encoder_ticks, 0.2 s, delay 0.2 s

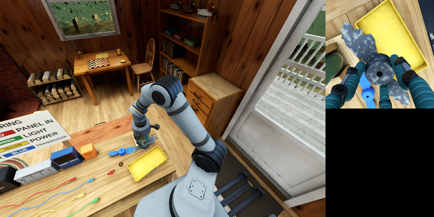R joints 55 -84 37 109 -11 39 -90, 468 44 203, 0 0 -100, -94 -33 0, 52. Torso joints 868. Camera 16 133 927, 65 -32 -69, -44 -90 0
2673,1095,2471,3289,1928,2492,1021,52,868

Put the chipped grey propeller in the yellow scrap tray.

2732,991,2621,3326,1981,2274,1106,46,869
